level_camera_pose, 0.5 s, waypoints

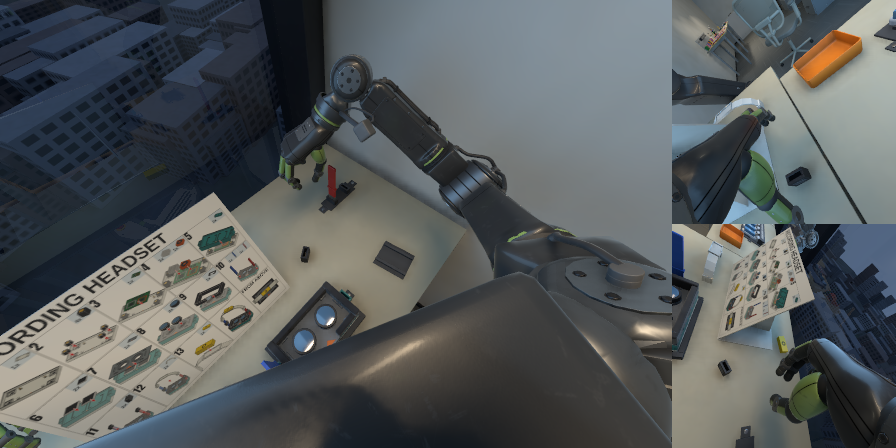R -65 412 372, 0 100 0, -94 0 -35, 26, tips 15 27 124, 23 67 125, 7 67 125, -10 40 66, -21 39 60. L -575 545 -62, -1 100 1, -75 -1 66, 96, tips 15 35 107, 21 -129 108, 4 -130 109, -12 -130 105, -30 -122 87. Base. Head -20 58. Camera 621, 0 85 53, 100 0 0
R484603343500600500406500465026t500500500i500500500m500500500r500500500l500500500 L356636235499600501425499566096t500500500i500500500m500500500r500500500l500500500 B500500500 E500500

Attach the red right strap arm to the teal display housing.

R484602342500600501406500465026l499500499 L357636234499600502425498566096t500500499r500501501l499498498 B505501492
